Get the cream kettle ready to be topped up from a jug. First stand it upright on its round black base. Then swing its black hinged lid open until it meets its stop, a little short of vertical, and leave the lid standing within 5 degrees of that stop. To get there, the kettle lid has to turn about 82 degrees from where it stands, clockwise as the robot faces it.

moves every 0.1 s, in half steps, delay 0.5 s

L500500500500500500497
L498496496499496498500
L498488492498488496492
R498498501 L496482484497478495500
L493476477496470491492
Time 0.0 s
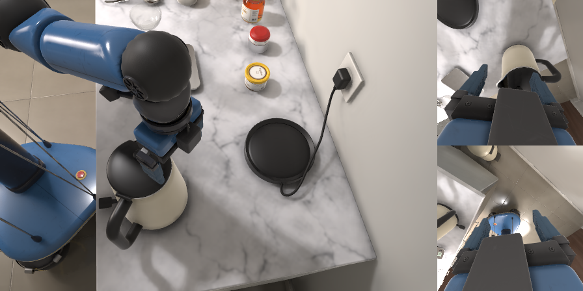C564 R422629220500600500442500418094e359594264 L484627308500600500442500418094e422594352

L488476470495468489500
L482478469496466491494
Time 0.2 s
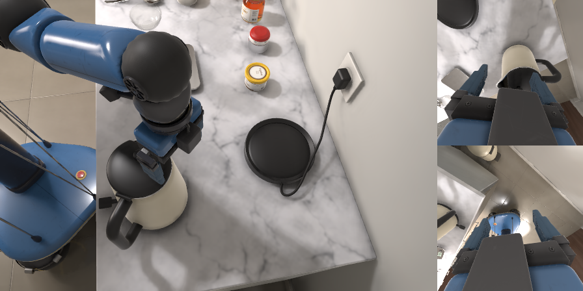C564 R422629220500600500442500418094e359594264 L484627307501600500444500417094e422594351

L480482468496466491500
L477484467494466492494
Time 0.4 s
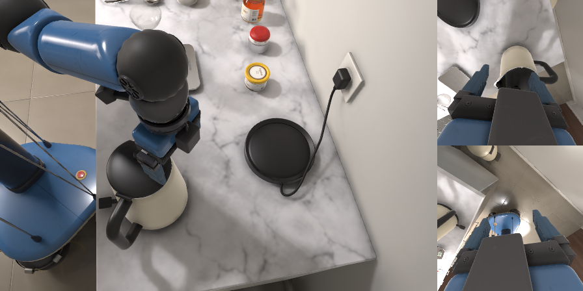C564 R422629220500600500442500418094e359594264 L483625306502600499450500413086e421594351

L475486468494466492500
L472488467494466492494
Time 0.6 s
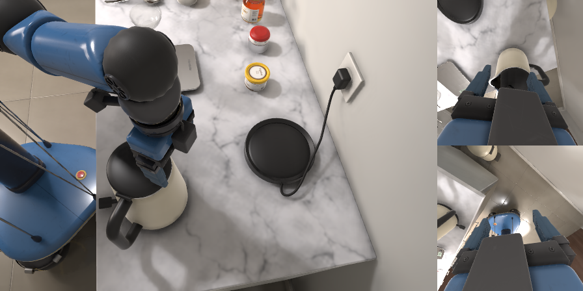C564 R422629220500600500442500418094e359594264 L482622303507600497462500408080e420594349

L471492468492466493500
L469494469493466495495
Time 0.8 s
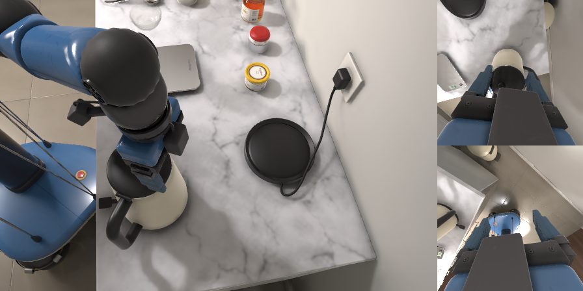C564 R422629220500600500442500418094e359594264 L480620299511599497474500403074e418595347

L468496471493466495500
L466500472490466494500
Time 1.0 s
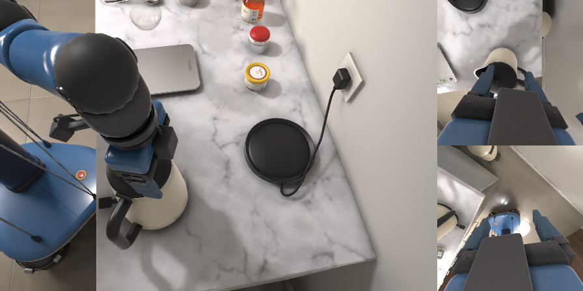C564 R422629220500600500442500418094e359594264 L477619295514599496487498401068e415595346

L465504475490466494500
L466504477493466495500
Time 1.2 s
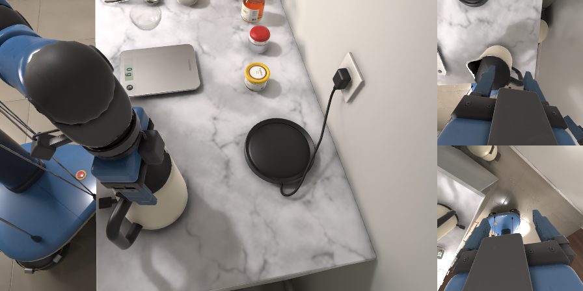C564 R422629220500600500442500418094e359594264 L474618292518598495501495400062e413596344

L468506480491466495500
L470510484490466494500
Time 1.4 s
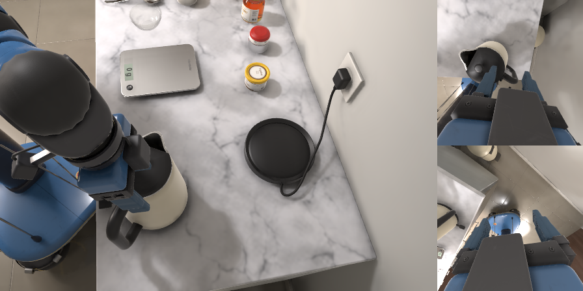C564 R422629220500600500442500418094e359594264 L471617288520598495514492401057e410597342

L472512485490468494500
L474514488490468494500
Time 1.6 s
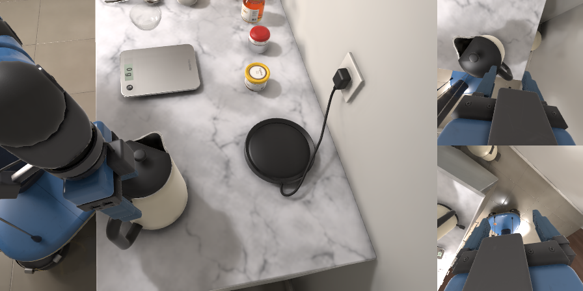C564 R422629220500600500442500418094e359594264 L467618285524597495527488404057e407599341

L476514492490466494500
L479518497490466494500
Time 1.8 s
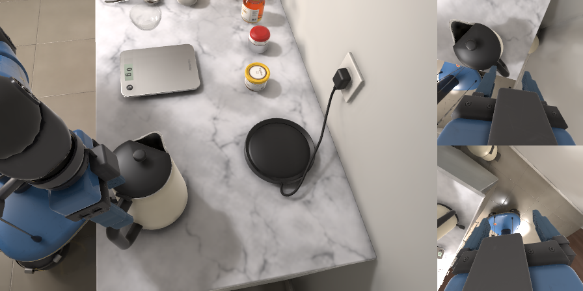C564 R422629220500600500442500418094e359594264 L463618283526596495539485409057e404601340

L483518502490466494500
L487520504492466493500
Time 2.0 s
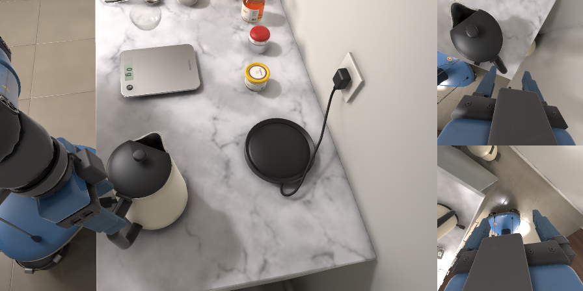C564 R422629220500600500442500418094e359594264 L460620281529595495550480416057e401602340

L490522507492468493500
L495524512489468492500
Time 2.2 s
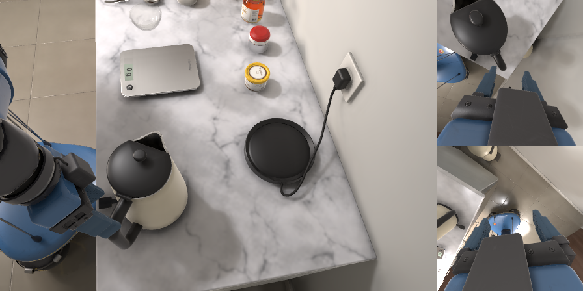C564 R422629220500600500442500418094e359594264 L457622280532595495560476424057e398604340

L499524516491468491500
L503524519491468491500
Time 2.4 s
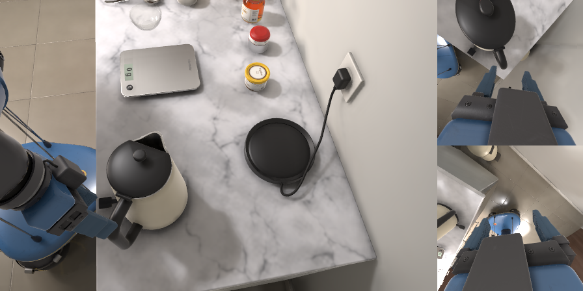C564 R422629220500600500442500418094e359594264 L456624280535594496569471433057e396606341

L504520516492474493500
L503514514496482496500
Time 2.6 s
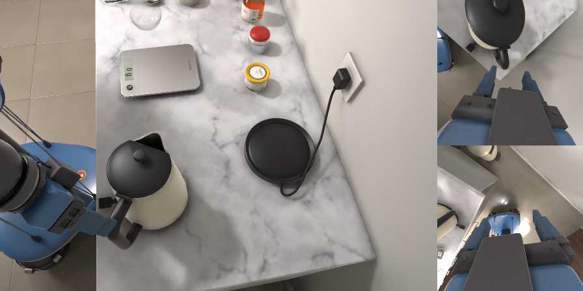C564 R422629220500600500442500418094e359594264 L454626281538592498576467444057e394608342

L502506508
L502502504499498498500
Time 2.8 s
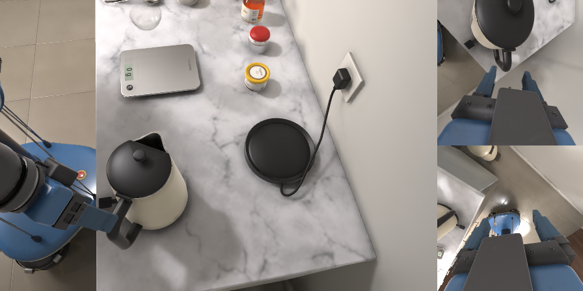C564 R422629220500600500442500418094e359594264 L454629283542591500581463455057e392611344

hold
hold
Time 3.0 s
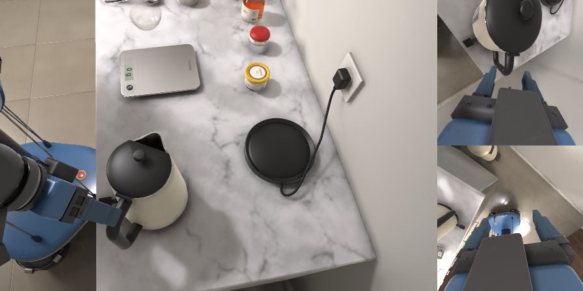C564 R422629220500600500442500418094e359594264 L455632284544590501584459465057e391612346

L500502500
L509520500
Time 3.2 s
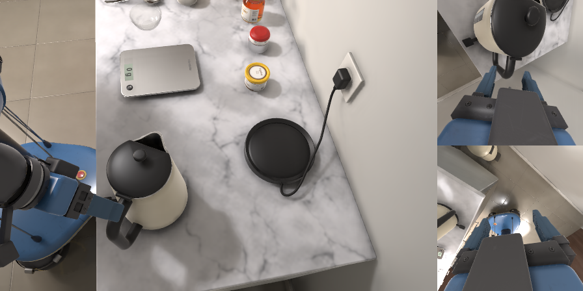C564 R422629220500600500442500418094e359594264 L455632285545589502585458469057e390613346

L519540502
L526554503
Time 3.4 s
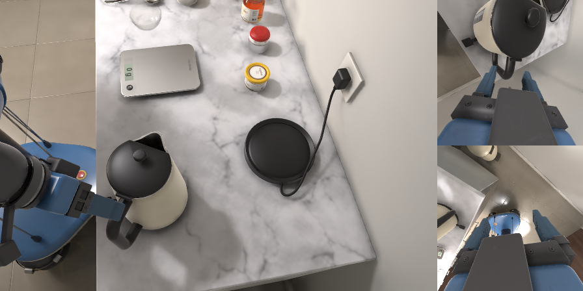C564 R422629220500600500442500418094e359594264 L455632285545589502585457469057e390613346

L530558503
L528552502
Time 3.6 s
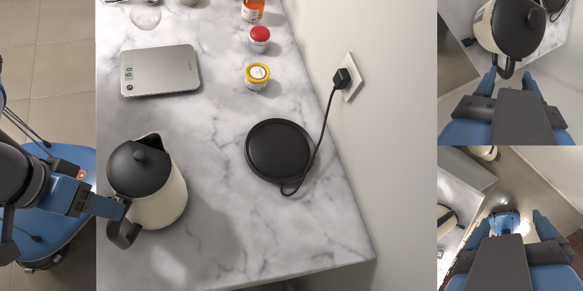C564 R422629220500600500442500418094e359594264 L455633285545589502585457469057e390613346

L521542501
L514530502
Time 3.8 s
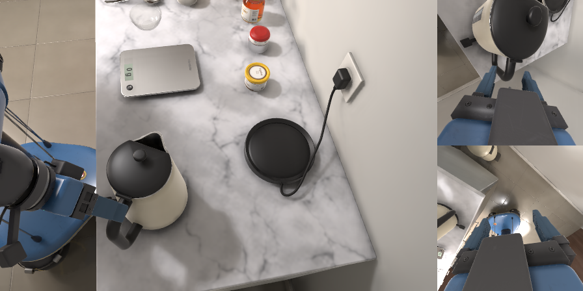C564 R421629220500600500442500418094e359594264 L457637286545589502585458469057e391613347

L510520502
L505510502
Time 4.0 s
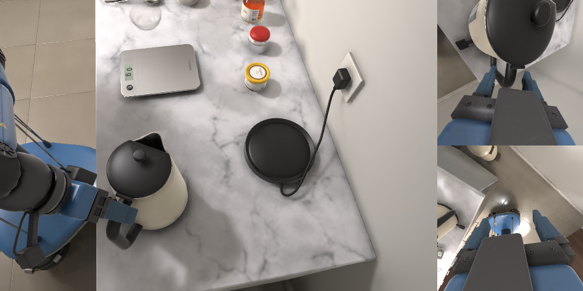C564 R422629220500600500442500418094e359594264 L461644286545589502585458469057e391614348

L504504503500500500460
L502500504500500500460
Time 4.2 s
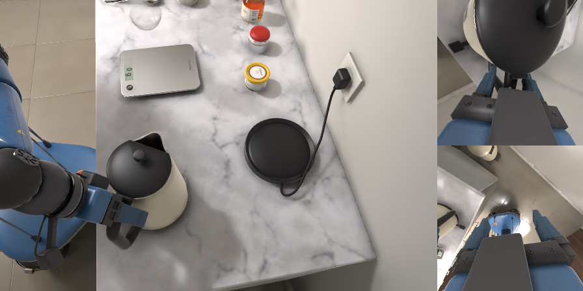C564 R422629220500600500442500418094e359594264 L463649286545589502585458469057e392614349

L502500504500500500460
hold
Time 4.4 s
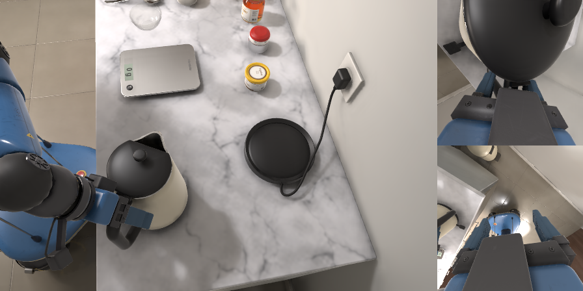C564 R421629220500600500442500418094e359594264 L464651286545589502585458469058e393614349

L502498504502500499500
L502498504502500499472
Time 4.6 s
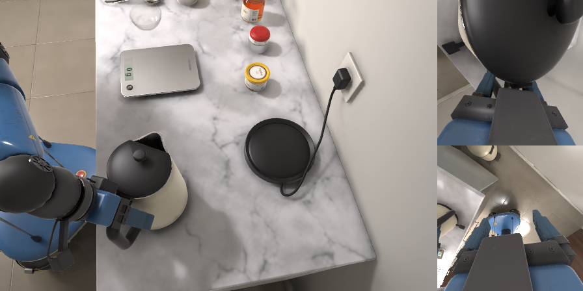C564 R421629220500600500442500418094e359594264 L464652286545589502585458469058e393614349

hold
hold
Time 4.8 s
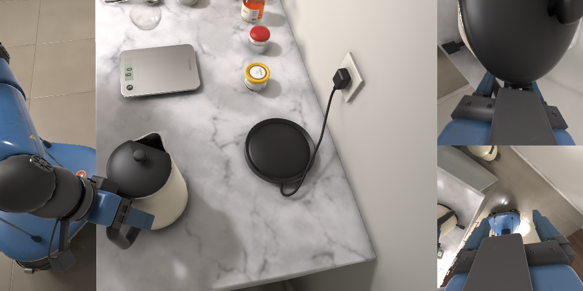C564 R422629220500600500442500418094e359594264 L464652286545589501585458469057e393614349

hold
hold
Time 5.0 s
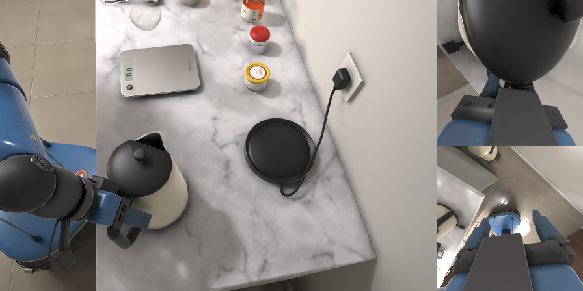C564 R422629220500600500442500418094e359594264 L465651285545589502585458469029e393614349

L500490504502500499500
L500478504
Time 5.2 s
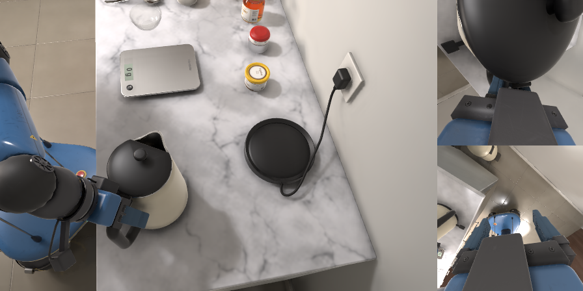C564 R422629220500600500442500418094e359594264 L465651286545589502585458469029e393613349

L501458502504500498500
L500440500
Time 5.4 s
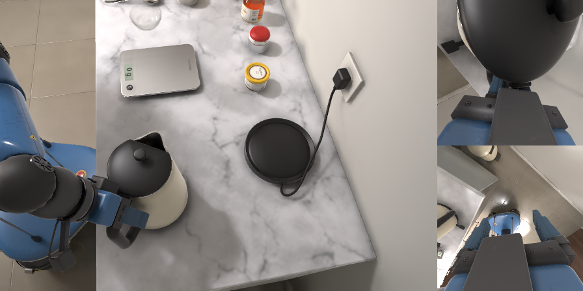C564 R422629220500600500442500418094e359594264 L465651286545589502585458469029e393613349

R496496502 L498442501
L492452502507500496500
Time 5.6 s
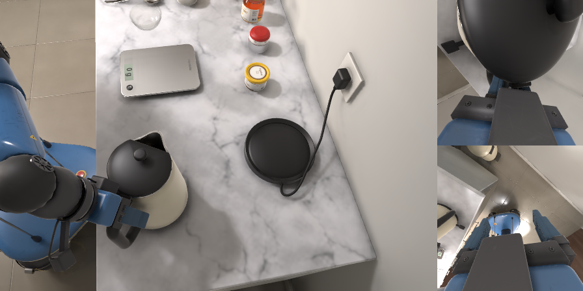C564 R422629220500600500442500418094e359594264 L464651286545589502585458469029e393614349

L492466502
hold
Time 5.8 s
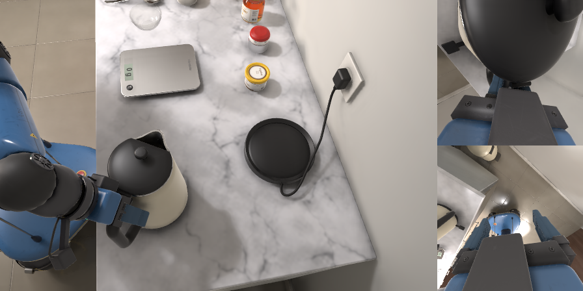C564 R422629220500600500442500418094e359594264 L465649286544590501586458470029e393614349

hold
L497492504508500498500
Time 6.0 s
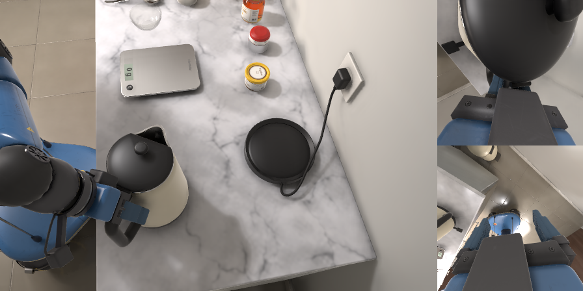C564 R422629220500600500442500418094e359594264 L465644286544590502586458470029e394612348

L497490504510500497500
hold
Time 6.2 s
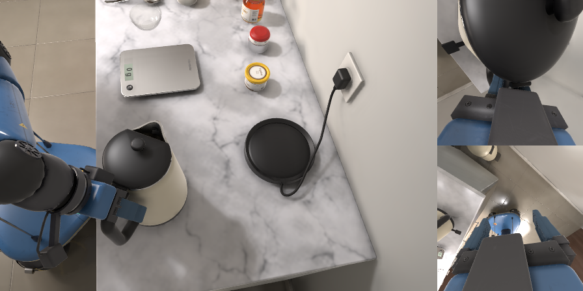C564 R422629220500600500442500418094e359594264 L465640286545589502585458469029e394612347

L495490503507500496500
hold
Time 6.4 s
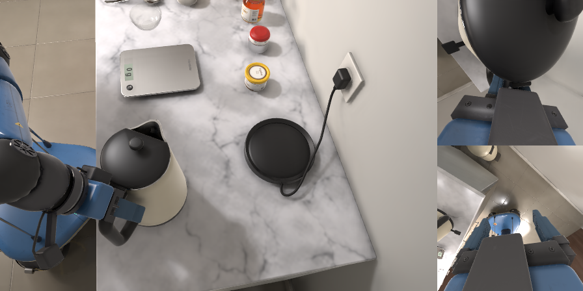C564 R422629220500600500442500418094e359594264 L465641286545589502585458469029e394612347

hold
hold
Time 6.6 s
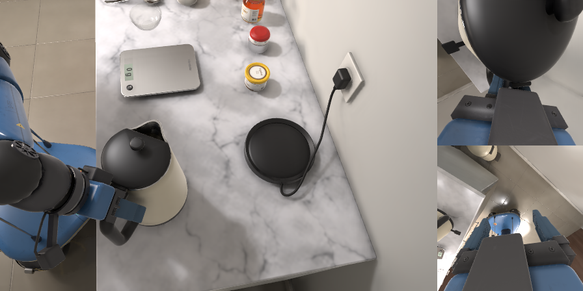C564 R422629220500600500442500418094e359594264 L465641286545589503585458469029e394611347

R496498502
L496488504508500498500
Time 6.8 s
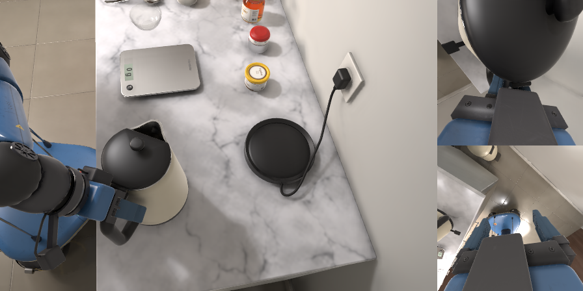C564 R422629220500600500442500418094e359594264 L465641286546589504585458469029e394611347

L494486505
L494486505
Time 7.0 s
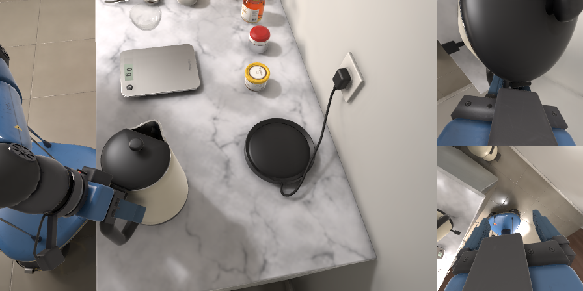C564 R422629220500600500442500418094e359594264 L465641286546589504585458469029e394611347

hold
hold
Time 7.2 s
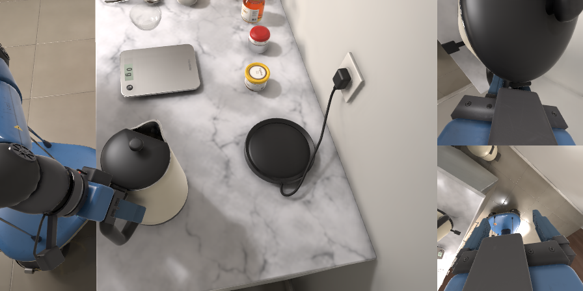C564 R422629220500600500442500418094e359594264 L465641286546589504585458469029e394611347

hold
L506490508505504497500
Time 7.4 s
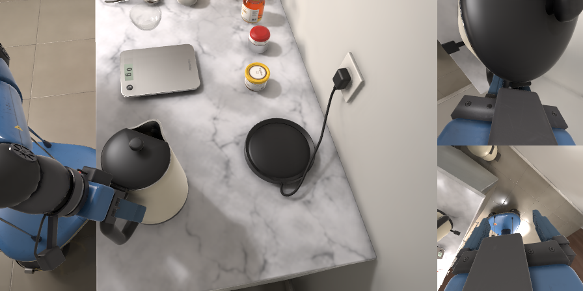C564 R422629220500600500442500418094e359594264 L465640286546589505585458468029e394611346

L519490515505508497500
L536490527506516499500
